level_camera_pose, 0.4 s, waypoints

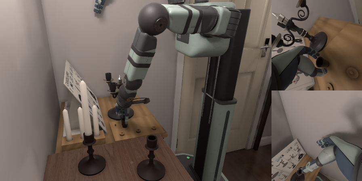R -196 -24 1071, -25 89 -39, -36 28 89, 81, tips 13 -10 103, 18 89 104, 3 90 105, -11 90 102. L -56 463 781, 0 100 0, 36 0 -93, 46, tips 13 -10 104, 20 -69 106, 5 -69 105, -8 -34 55. Base. Camera 515, 0 38 93, 100 1 0
R451494518475589461464528589081t500500500i500500500m500500500r500500500 L486616445500600500536500407046t500500500i500500500m500500500r500500500 B500500500

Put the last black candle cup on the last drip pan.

R451494518475589462464528589081 L486618445499600500535500406035t500495500i500506500m500505500
